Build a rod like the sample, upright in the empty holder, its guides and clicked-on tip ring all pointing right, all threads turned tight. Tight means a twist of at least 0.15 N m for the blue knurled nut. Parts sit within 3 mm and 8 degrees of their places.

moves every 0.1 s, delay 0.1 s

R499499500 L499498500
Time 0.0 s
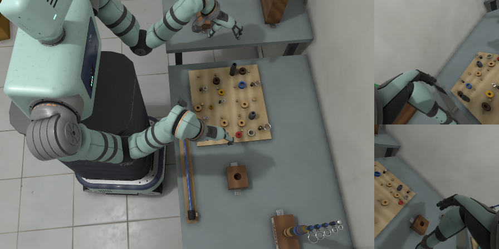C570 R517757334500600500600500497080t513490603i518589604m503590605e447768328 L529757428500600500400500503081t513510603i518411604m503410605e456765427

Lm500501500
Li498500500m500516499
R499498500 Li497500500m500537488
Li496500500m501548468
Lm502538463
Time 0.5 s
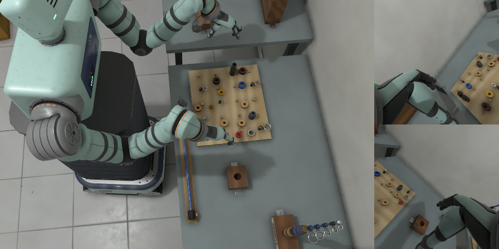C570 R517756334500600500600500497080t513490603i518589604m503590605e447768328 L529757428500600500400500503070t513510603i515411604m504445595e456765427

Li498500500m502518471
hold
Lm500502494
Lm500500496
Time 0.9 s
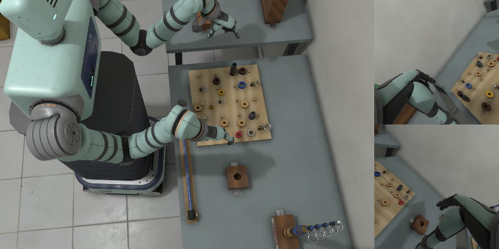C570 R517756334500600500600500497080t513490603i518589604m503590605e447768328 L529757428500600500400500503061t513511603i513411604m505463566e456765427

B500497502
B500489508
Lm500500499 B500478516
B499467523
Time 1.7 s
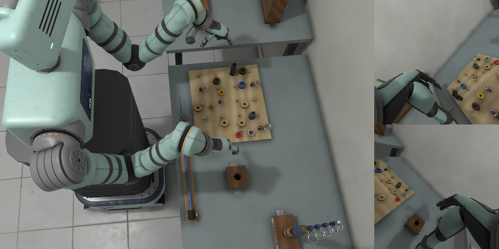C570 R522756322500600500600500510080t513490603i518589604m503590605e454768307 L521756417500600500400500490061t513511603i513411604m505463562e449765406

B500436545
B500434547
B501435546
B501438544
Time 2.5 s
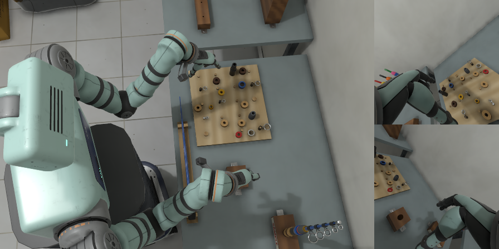C570 R536757300499600500594501534080t513490603i518589604m503590605e473768270 L511756392500600500406500465061t513511603i513411604m505463562e444765364

B500477517
B500488509
hold
hold
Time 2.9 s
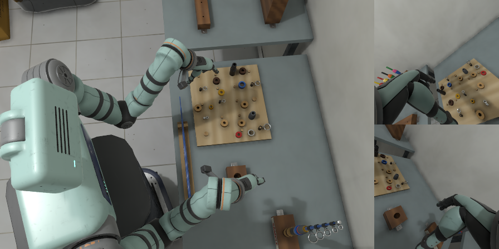C570 R538757299499600500593500537080t513490603i518589604m503590605e476768266 L510757389500600500407500462061t513511603i513411604m505463562e444765359

hold
hold
hold
hold
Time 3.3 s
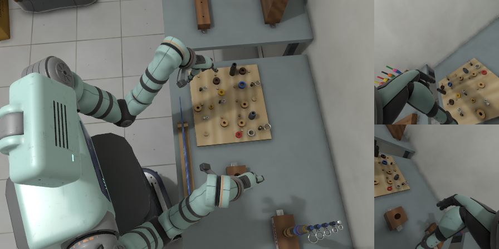C570 R538756299500600500593500537080t513490603i518589604m503590605e476768266 L510757390500600500407500462061t513511603i513411604m505463562e444765359

R499503499e506505491 L499503499e497506511
R499511501e513513483 L499511501e494514522
R500519501e516520482 L499519501e494522526
R500524500500500501500e516524480 L500524500e493525528
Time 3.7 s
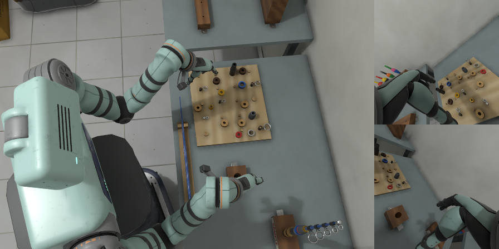C570 R538762299500600499593501537080t513490603i518589604m503590605e480773259 L510762390500600500407500462061t513511603i513411604m505463562e441771367

R500526499e516524479 L500526500e492525528
R499523499e514523483 L499524500499500500500e495523523
R499520499e512522488 L498521499e498521520
R499518499e512521493 L499517499500500500500e500520518
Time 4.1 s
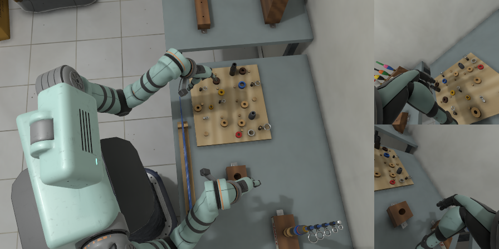C570 R538773299499600499593501537080t513490603i518589604m503590605e486783252 L510774390499600500407499462061t513511603i513411604m505463562e438782377

R499517500e512521494 L499517500e501519518
R499517500e514520492 L499517500e500519519
R499518499e517519488 L499517499e502520514
R499514499e518519493 L499513499e509522504
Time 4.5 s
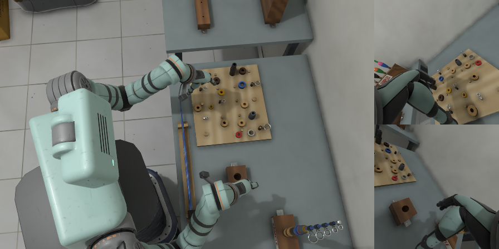C570 R538782299499600499593501537080t513490603i518589604m503590605e492792248 L510782390499600500407499462061t513511603i513411604m505463562e438791384

R499506499e512518506 L499506500e514520497
R499499499500500499500e505509508 L499499500500500499500
hold
hold
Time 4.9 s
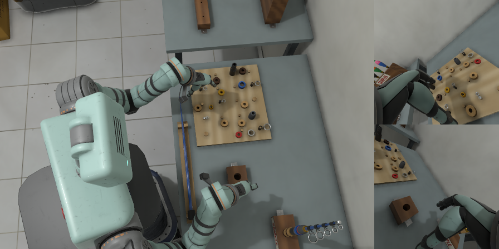C570 R538784299500600500593500537080t513490603i518589604m503590605e495797250 L510784390500600500407500462061t513511603i513411604m505463562e442796383

hold
hold
R505493509t500504501i500496501m500496500e513494504 L504503506496502500500t500496501i500504501
R510486520t500510501i500490501m500490500e534482501 L507505513492505499500t500490501i500510501
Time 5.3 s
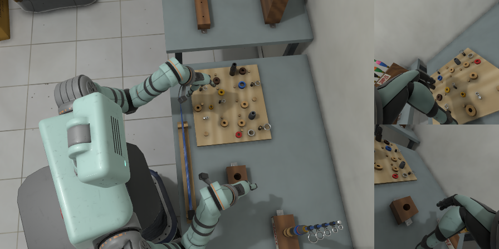C570 R539783300500600500593500537080t513490603i518588605m503589605e497796251 L511784390500600497407499463060t513510603i513412604m505463562e441796384

R513481532500502500500t500511501i500488501m500488500e556464493 L508506517489507498500t500489501i500511501
R513478539500504500500t500513500i500488500m500488500e562452498 L508507517486508498500t500487500i500513500
R502482542499504500500t500511500i500489500m500488500e556446507 L508506516484508497500t500488500i500513500
R488490543496504500500t500512500i500489500m500488500e550440513 L508506516484508497500t500488500i500507500
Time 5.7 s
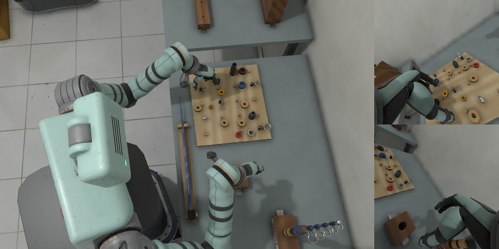C570 R543775317500600498594501533057t513505605i518573605m503575605e522777251 L515788397502597477403496475038t513496604i513427605m505463562e440794389

R477499533490504500500t500513500i500489500m500488500e545429516 L507506517485508497500t500489500i500511500m500500499
R470508521485504501500t500512500i500489500m500488500e536423523 L507506517485508497500t500498500i500502500m500501500
R463515512483504501500t500511500m500489500e522426534 L508506516485509497500t500496500i500506500m500501500
R459520508483504501500t500503500i500494500m500495500e508435545 L509506515485509498500t501482496i501518496m500500498
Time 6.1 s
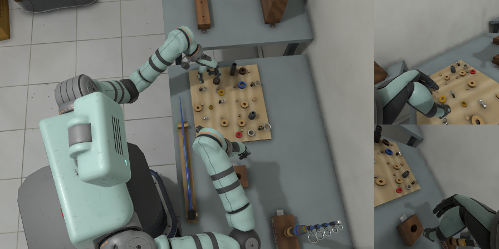C570 R531779327501597477596506526030t513518605i518561606m503560605e538743263 L518791404501589454401496489026t513488605i513434605m505464562e442791393

R455523505484504502500t500503500i500496500m500496500e495447552 L509506515485508498500t500498500i500503500m500499500
R453526502484504502500t500503499i500496499e485460555 L508507515485508497500t500503500i500495500
R454527499484504501500t501514496i500490497m500494498e476471557 L508506514488506497500i499489502
R456529497485504501500t500503499i500497499m500499499e470482555 L507505512492504499500m500500501
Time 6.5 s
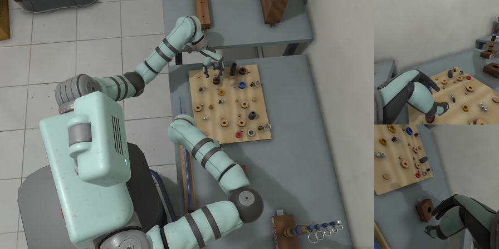C570 R511791327498589454598511518019t513523604i518555605m504556605e531723287 L522794411498577436400499502023t513485604i513436605m505463562e448786397

R463533490485504501500t501510498i500494499m500496499e470493546 L504502507496502500500
R473535483486504501500t499494502i500505502m500503501e475506533
R484529481491502501500m500502501
R493521483496501501500i500505501
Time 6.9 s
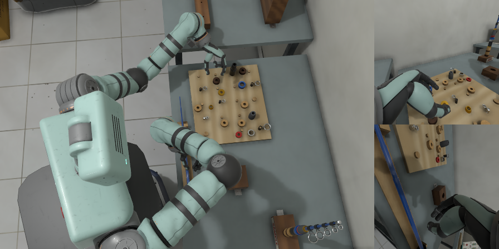C570 R499805321496578437598514511017t513525604i518554605m503556605e520724302 L524795413497574433400499504026t513487604i513434606m505463562e450784399

R498510490
R499502497
hold
hold
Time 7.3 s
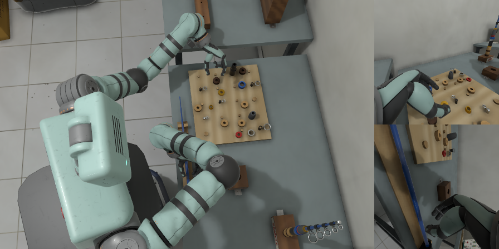C570 R499808319495577437598515510022t512522605i518556605m503556605e520726302 L524795413497574433400499504026t513487604i513434606m505463562e449784399

hold
hold
R500498498 L499497498
L499496498
R499498498 L499497498
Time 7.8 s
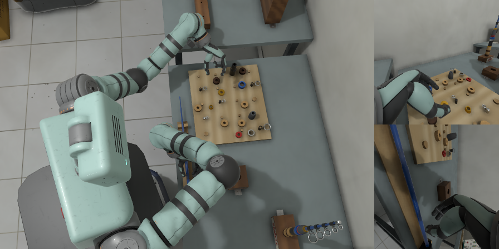C570 R499808319495577437598515510022t512522605i518556605m503556605e520726302 L523794413497574433400499504026t513487604i513434606m505463562e449784399

hold
hold
R499504493
R499510487
R499513484
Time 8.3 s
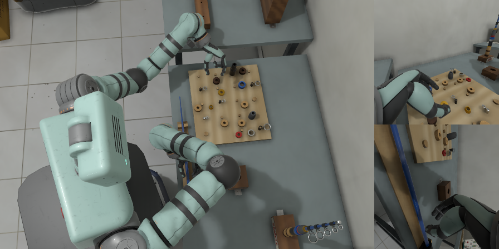C570 R499809317495577436598515510022t512522605i518556605m503556605e521727301 L523794413497574433400499504026t513487604i513434606m505463562e449784399

R500513484
R500513485e504514493
R499511487499501500500e504513493
R499506492e502508496
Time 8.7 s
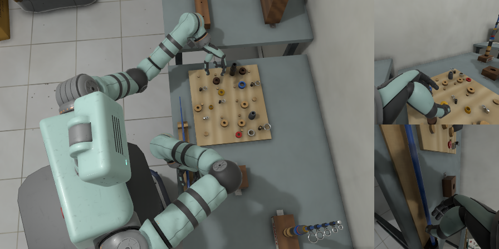C570 R499816310495577436598515510022t512522605i518556605m503556605e523732298 L523794413497574433400499504026t513487604i513434606m505463562e449784399

Re501503498
hold
Rt500504500i500497500m500497500
Rt500506500i500495500m500495500
hold
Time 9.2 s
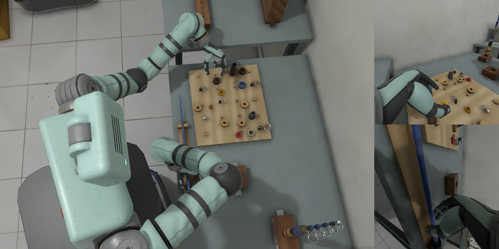C570 R499817309494576436598515509019t512523605i518555605m503555605e523733298 L523794413497574433400499504026t513487604i513434606m505463562e449784399

Rt500505500i500495500m500495500
Rt500505500i500495500m500495500
Rt500505500i500495500m500495500
Rt500505500i500494500m500495500
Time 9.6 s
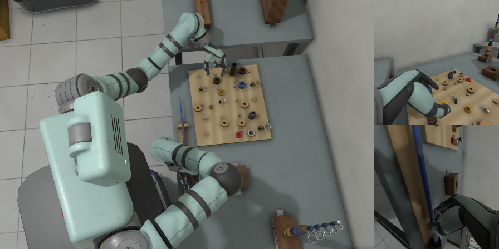C570 R499817309494577436598515509008t512529605i518550606m503549605e523733298 L523794413497574433400499504026t513487604i513434606m505463562e449784399

Rt500502499i500498499m500499499
Rt501506498i500496498m500499499
Rt501508497
R500497498i499496499m500498500
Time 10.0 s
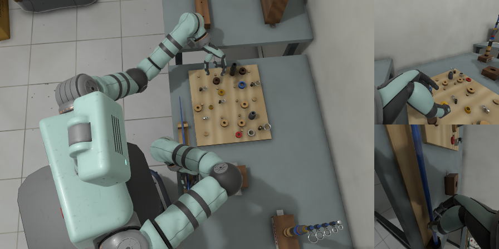C570 R499817309494577436598515509006t512530605i518548605m503548605e523733298 L523794413497574433400499504026t513487604i513434606m505463562e449784399

R500488499i499495499m500498499
R501479500501499500500m500497499
R506474500503499500500e509481490
R512472500505498501500e512476484
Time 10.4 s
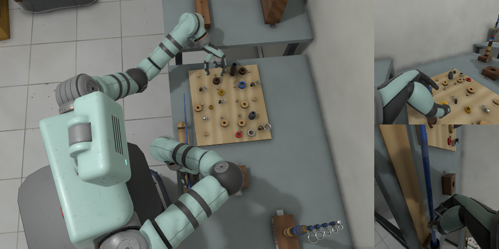C570 R500811310495577437598515510005t512531604i518549606m503548605e525726296 L523794413497574433400499504026t513487604i513434606m505463562e449784399

R516475500509496504500e517474475
R519479501514493506500
R520482501516493506500
R521482500516493506500
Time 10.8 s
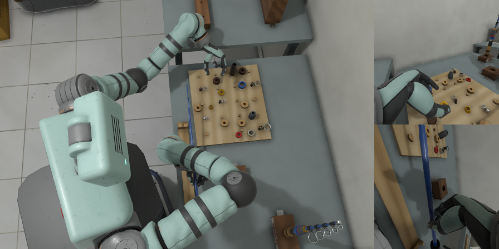C570 R507801311493586450596519521005t512531604i518549606m503547605e534718281 L523794413497574433400499504026t513487604i513434606m505463562e449784399

R520483500516493506500
R520483500516493506500
R520483501516493506500e509517440
R521484501516492506500e503521440
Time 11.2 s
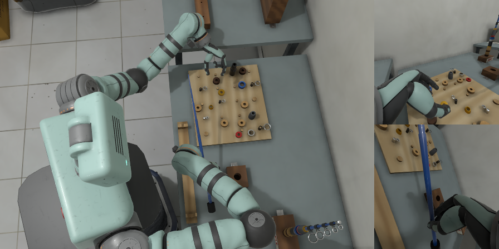C570 R516794313488595471591522536005t512531604i518549606m503547605e541722256 L523794413497574433400499504026t513487604i513434606m505463562e449784399

R522485500516493506500
R522484500516493506500
R523484501515494505500
R525483502515496505500
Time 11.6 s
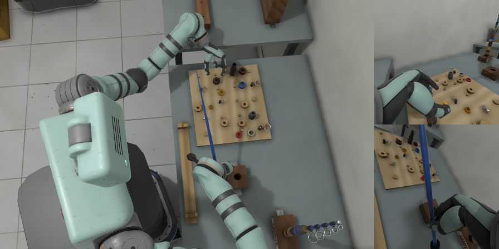C570 R526788314481598493584520551005t512531604i518549606m503547605e539726233 L523794412497574433400499504026t513487604i513434606m505463562e449784399

R520486501516498506500
R514491499517499506500
R511493499517500506500
R511494499518500507500
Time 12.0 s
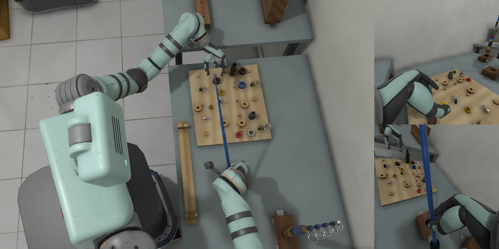C570 R535783315472595515581515557005t512531604i518549606m503547605e535729219 L524794412497574433400499504026t513487604i513434606m505463562e449784399

R511495500518500507500
R511495500518500507500
R510496500518500507500
R510497500517500506500
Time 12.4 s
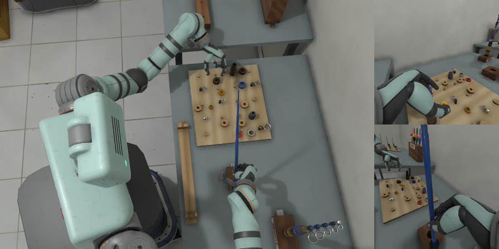C570 R540781316462584539579508561005t512531604i518549606m503547605e530733210 L524794412497574433400499504026t513487604i513434606m505463562e449784399

R508499500514500505500
R507501500512500505500
R504502500509500504500
R502502500507501502500
